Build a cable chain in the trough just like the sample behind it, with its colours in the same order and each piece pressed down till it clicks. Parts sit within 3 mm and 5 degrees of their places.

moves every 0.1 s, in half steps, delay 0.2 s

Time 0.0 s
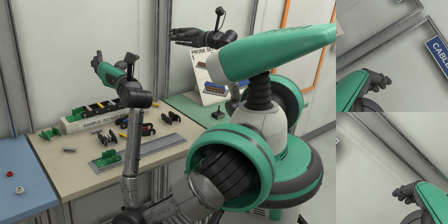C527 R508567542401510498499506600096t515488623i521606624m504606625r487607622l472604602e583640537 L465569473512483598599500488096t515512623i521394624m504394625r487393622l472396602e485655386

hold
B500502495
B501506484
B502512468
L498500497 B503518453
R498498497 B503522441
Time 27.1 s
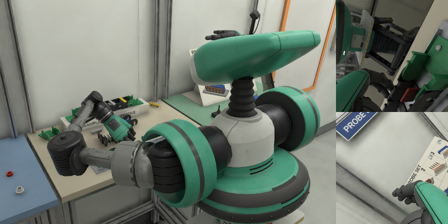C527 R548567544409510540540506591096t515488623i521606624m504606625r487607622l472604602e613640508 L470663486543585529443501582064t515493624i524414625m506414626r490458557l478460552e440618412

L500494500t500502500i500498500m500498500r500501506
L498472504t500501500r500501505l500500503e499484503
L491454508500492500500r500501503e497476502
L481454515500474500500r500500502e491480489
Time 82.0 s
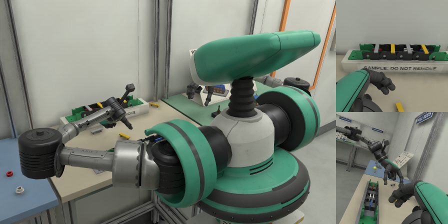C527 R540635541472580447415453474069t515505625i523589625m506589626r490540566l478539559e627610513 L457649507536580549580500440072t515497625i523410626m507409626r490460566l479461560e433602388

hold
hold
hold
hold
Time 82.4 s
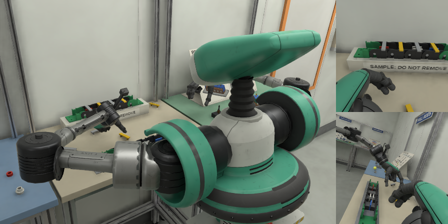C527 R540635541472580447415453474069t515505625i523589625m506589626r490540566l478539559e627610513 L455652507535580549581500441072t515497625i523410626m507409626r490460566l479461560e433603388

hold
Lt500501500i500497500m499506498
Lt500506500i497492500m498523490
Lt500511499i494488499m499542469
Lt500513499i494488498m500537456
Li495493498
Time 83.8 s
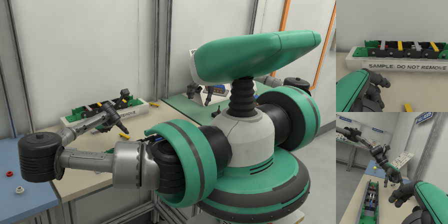C527 R540635541472580447415453474069t515505625i523589625m506589626r490540566l478539559e627610513 L456655509535580548581500441056t515500624i515403626m506456574r490460566l479461560e433605390

L517542525i500504500
L516536521t500495500
L514528517t500489500i500510501m500500498r500499498l500500498
L510522513t500499500i499500500m499500500r500499500l501500500e505506520
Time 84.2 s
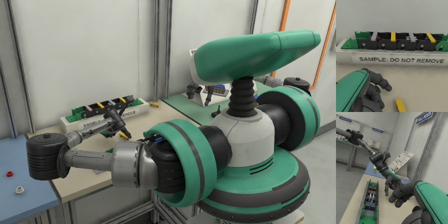C527 R540635541472580447415453474069t515505625i523589625m506589626r490540566l478539559e627610513 L459664514535580548581500441048t515496624i515409626m506456574r490460566l479461560e434609397

L504516507t500504500i500499499m500500501r500500501l500500501
L501512502l500500501
L502510499
L500508500i500499500
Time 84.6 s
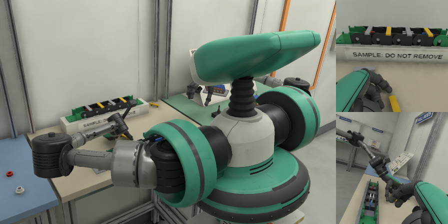C527 R540635541472580447415453474069t515505625i523589625m506589626r490540566l478539559e627610513 L461668516535580549581501441047t515495625i515411625m506456574r490460566l479461560e435611399

Lt499501500
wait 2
L503498501t498501500
L504492500
L503490501t498501499
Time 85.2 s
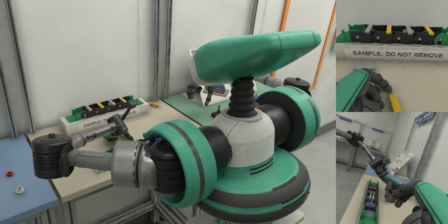C527 R540635541472580447415453474069t515505625i523589625m506589626r490540566l478539559e627610513 L460668516535580549581500441048t516496625i515410625m506456574r490460566l479461560e435611399

hold
Lt501500500
Lt501500500
Lt501495500i500504500
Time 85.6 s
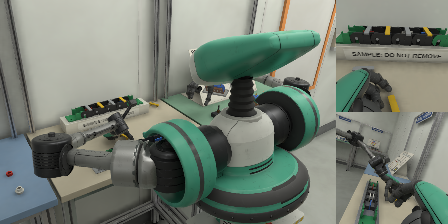C527 R540635541472580447415453474069t515505625i523589625m506589626r490540566l478539559e627610513 L461667516535580549581501441049t514497624i515410625m506456574r490460566l479461560e435611400

Lt500489500i500509500
Lt500487500i500513500
Lt500497500i500503500r500500499
Lt500494500i500506500m500500498r500500498l500500498
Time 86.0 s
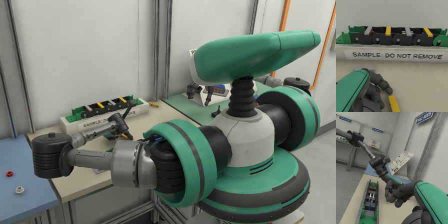C527 R540635541472580447415453474069t515505625i523589625m506589626r490540566l478539559e627610513 L461667516535580549581501441035t515487624i515419625m506456574r490460566l479461560e435611399

Lt500492500i500508500m500500497r500500497l501500497
Lm500500497r500500497
Lt501491499i501509499m500500497r500500497l501499497
Lt501490499m500500497r500500497
Lm500500497r500500497l500500498
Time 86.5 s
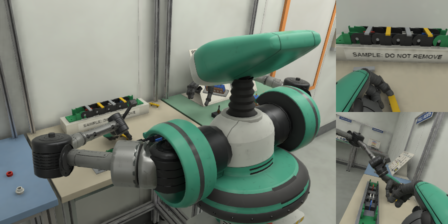C527 R540635541472580447415453474069t515505625i523589625m506589626r490540566l478539559e627610513 L461667516535580549581501441032t515485624i515421626m507456571r490460563l479461556e435611399

Lm500500497r500500497l500500498
L502496499
L502476496m500500497r500499497l500499498
L506456490
L515442470500508504500m500500497l500499498
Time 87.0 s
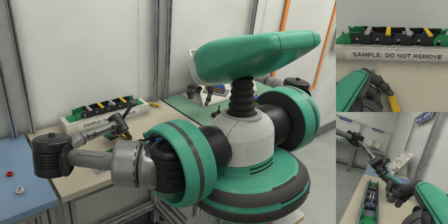C527 R540635541472580447415453474069t515505625i523589625m506589626r490540566l478539559e627610513 L461666516535580549581500441032t515485624i515421625m507456567r490460559l479460553e435610399

L526442448500518512500m500499498r499499499e490464455
L534450427498530517500
L541464414499534522500
L542480416499532519500r500498499l500499500
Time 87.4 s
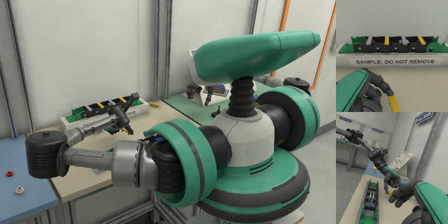C527 R540635541472580447415453474069t515505625i523589625m506589626r490540566l478539559e627610513 L465655508535582546575505435032t515485624i515421625m507456563r490459557l478459551e433604390

L537494428500526516500
L526512448499518510500
L515524470e501502478
L506520487500504500500
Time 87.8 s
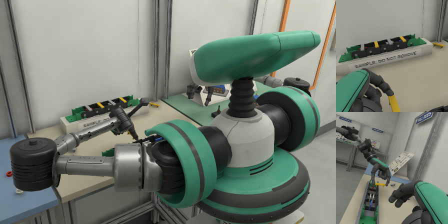C527 R540635541472580447416453474069t515505625i523589625m506589626r490540566l478539559e627610513 L473652492532586539559514421032t515485624i515421625m507455563r490457556l478458551e433603377

L502508496
hold
hold
L499508498499500498500
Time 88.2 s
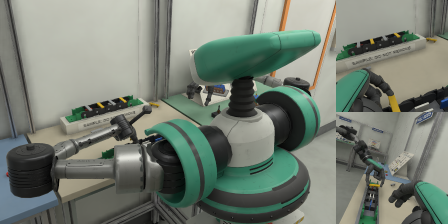C527 R540635541472580447415453474069t515505625i523589625m506589626r490540566l478539559e627610513 L474655489533587538557514419032t515485624i515421625m507455563r490457556l478458551e433603376

L499516498500502496500
L499518498
L499512498
L502508496
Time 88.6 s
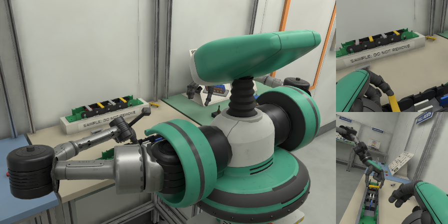C527 R540635541472580447415453474069t515505625i523589625m506589626r490540566l478539559e627610513 L474658489535586537557512418032t515485624i515421625m507455563r490457556l478458551e433605375

L504502495498500504500
L503500498485498511500
L501500502476498514500
L499504503476498507500
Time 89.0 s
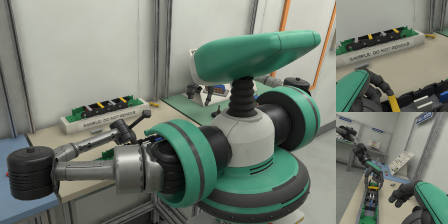C527 R540635541472580447415453474069t515505625i523589625m506589626r490540566l478539559e627610513 L474659488532589534557511418032t515485624i515420625m507455563r490457556l478458551e433604377

L499508503482498497500
L502506503
L502502503498500497500t499492499
L501502502508500486500
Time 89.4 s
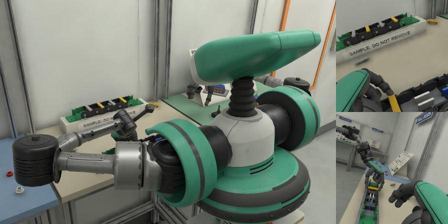C527 R540635541472580447415453474069t515505625i523589625m506589626r490540566l478539559e627610513 L474660489530593523558501418032t516484624i515420625m507455563r490457556l478458551e433602383

L497504499517500477500
L494506497521500472500
L493508495520500475500
L495510496512500484500
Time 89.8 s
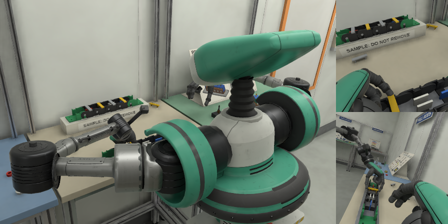C527 R540635541472580447415453474069t515505625i523589625m506589626r490540566l478539559e627610513 L474661489543585531558501418032t514485624i515420625m507455563r490457556l478458551e433605377

L496512498
hold
L500508500
Le498496501
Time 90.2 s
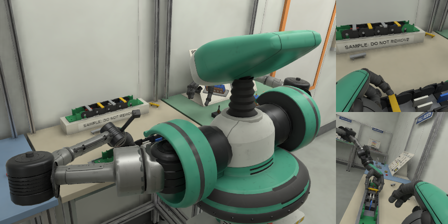C527 R540635541472580447416453474069t515505625i523589625m506589626r490540566l478539559e627610513 L474662488549580535557501418032t516485624i516421625m507455563r490457556l478458551e433607374

hold
hold
L500502500
L500498500
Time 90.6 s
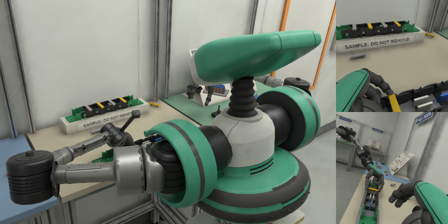C527 R540635541472580447415453474069t515505625i523589625m506589626r490540566l478539559e627610513 L474662488549580535557501418032t516485624i516421625m507455563r490457556l478458551e433606374

L500496500
L500496500500500500500
L500496500
hold
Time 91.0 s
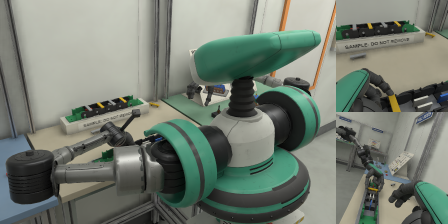C527 R540635541472580447415453474069t515505625i523589625m506589626r490540566l478539559e627610513 L474661488549580535557501418032t515485624i515421625m507455563r490457556l478458551e433606374

hold
L500500500t500495500i500505500
L500502500t501500500i501500500
Lt500501500i500499500
L499502498t500501500i500498500
Lt500502500i500498500
Lt500503500i500497500
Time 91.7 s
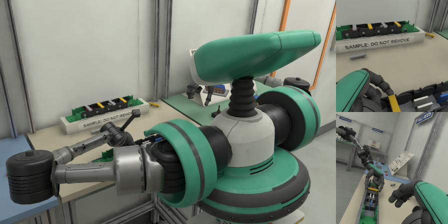C527 R540635541472580447415453474069t515505625i523589625m506589626r490540566l478539559e627610513 L474661488549580535557501418035t515487625i515419625m507455563r490457556l478458551e433606374

Lt500508500i500493500m500501504r500502503l501502502
Lm500501507r500501503l500501503
Lm500501507r500502506l501502506
L500496500t500502500i500498500m500500506r500500504l500501504
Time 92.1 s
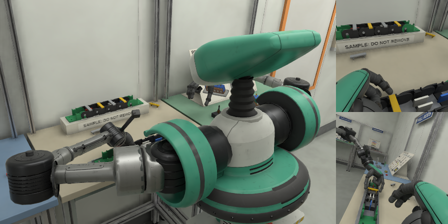C527 R540635541472580447415453474069t515505625i523589625m506589626r490540566l478539559e627610513 L474662488549580535557501418044t515493625i515412625m507456567r490458558l478459553e433606374

L493478500t500502500i500498500m500500504r500500502
L478458499500498500500r500500502l500500502
L448456493500486500500
L418464489500474500500m500500501r500500502
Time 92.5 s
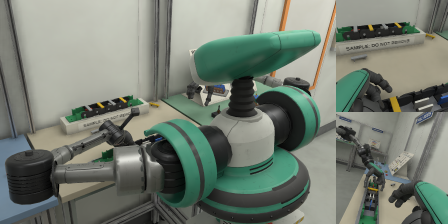C527 R540635541472580447415453474069t515505625i523589625m506589626r490540566l478539559e627610513 L472657488549580535558501419048t515496625i515410625m507457573r490459562l478461557e433605372

L398478487500462500500r500500502l501500501
L388488486500452500500e506492471
L384496486500446500500r500501501
L384500486500442500500r500501501l500500501
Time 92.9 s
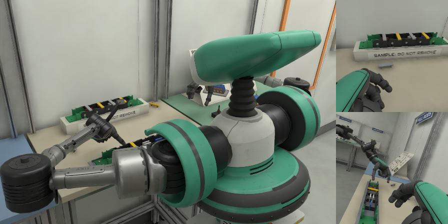C527 R540635541472580447415453474069t515505625i523589625m506589626r490540566l478539559e627610513 L454652486540580545574501432048t515497625i515410625m507457574r490459565l479461559e434604366

L384506486500442500500
L386510487500446500500
L397516490500456500500
L413520492500466500500
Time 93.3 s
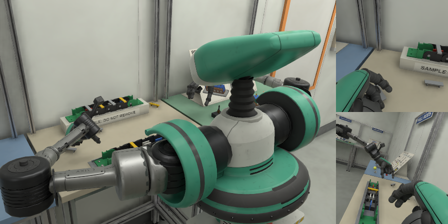C527 R540635541472580447415453474069t515505625i523589625m506589626r490540566l478539559e627610513 L426653483517580558596501472048t515497625i515410625m506457574r490460566l479461560e435604364

L437526495498478501500
L461530497498488501500
L483520498
hold
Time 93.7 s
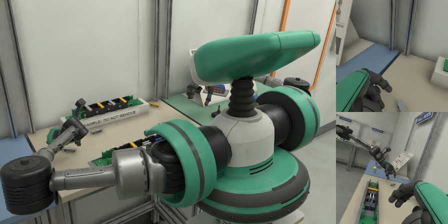C527 R540635541472580447415453474069t515505625i523589625m506589626r490540566l478539559e627610513 L412657482507580560599500488048t515497625i515410625m506457574r490460566l479461560e434605366

hold
hold
L505510509
L508520518
L508526523
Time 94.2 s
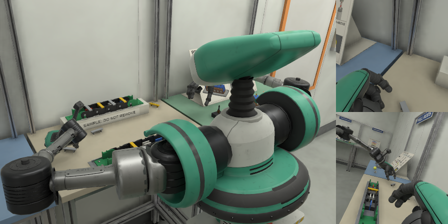C527 R540635541472580447415453474069t515505625i523589625m506589626r490540566l478539559e627610513 L411659482506580560599501489048t515497625i515410625m506457574r490460566l479461560e434606367

L503524521e496502525
L503522517e497500523
L501516513
L501516506
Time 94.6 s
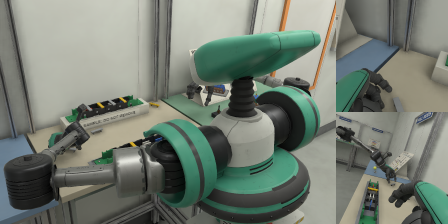C527 R540635541472580447415453474069t515505625i523589625m506589626r490540566l478539559e627610513 L412664487506580560599501489048t515497625i515410625m506457574r490460566l479461560e433606373

L501512502
L500508500
L500506500
hold
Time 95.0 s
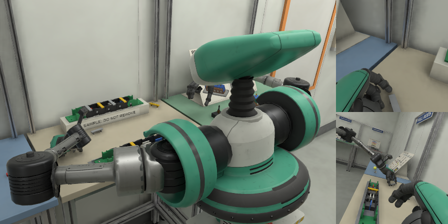C527 R540635541472580447415453474069t515505625i523589625m506589626r490540566l478539559e627610513 L412668488506580560599501489048t515497625i515410625m506457574r490460566l479461560e433607374

hold
L500496500t499500500
L499490503
L499490503
hold
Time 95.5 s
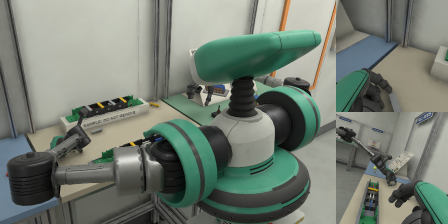C527 R540635541472580447415453474069t515505625i523589625m506589626r490540566l478539559e627610513 L412668488506580560599501489048t515496625i515410625m506457574r490460566l479461560e433607374

hold
hold
Lt500495500i500505500
Lt500490500i500511500
Lt500489500i500512500
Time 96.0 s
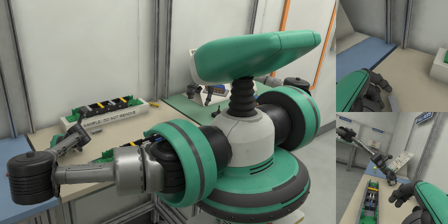C527 R540635541472580447415453474069t515505625i523589625m506589626r490540566l478539559e627610513 L412667488506580560599501489047t515495625i515411625m506457574r490460566l479461560e433607374

Lt500495500i500501500
Lt500497500i500504500m500500499r500500499l500500499
Lt501494499i501509499m500500497r500500497l500500497
Lt501493499l501500497
Lt500491499i500509499m500500497r500500497
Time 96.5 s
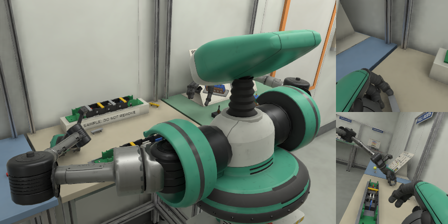C527 R540635541472580447415453474069t515505625i523589625m506589626r490540566l478539559e627610513 L412667488506580560599501489033t515487625i515420626m507457574r490460565l478461559e433607374

Lt500490499m500500497r500500497l501499498
Lm500500497l501500498
Lm500500497r500500497l500500498
L503488498
